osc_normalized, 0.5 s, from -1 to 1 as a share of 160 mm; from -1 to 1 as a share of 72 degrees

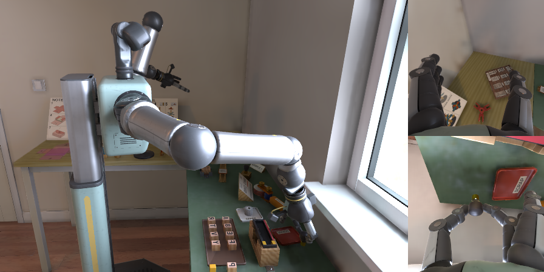R 550 -516 76, 34 -1 -94, -1 100 -1, 21, tips 0 -21 145, 23 90 139, 0 18 146, -23 89 139. L 401 564 393, 87 28 -40, 21 -95 -23, 126, tips 0 76 145, 23 -74 147, 0 -74 147, -23 -74 147. Base. Camera 34 -1100 627, 28 91 -31, 96 -29 2

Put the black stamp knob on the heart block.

[-0.124, 0.638, 0.353, -0.127, 0.034, 0.176, 0.90, 0.000, 0.000, 0.000, 0.000, -0.022, 0.014, 0.000, 0.000, 0.000, 0.000, -0.026, 0.019, 0.000, 0.000, 0.000, 0.000, 0.000, 0.000, -1.00, 0.000, 0.000, 0.000, 0.000, 0.000, 0.000, 0.000, 0.000, 0.000, 0.000, 0.000, 0.000, 0.000, 0.000, 0.000]
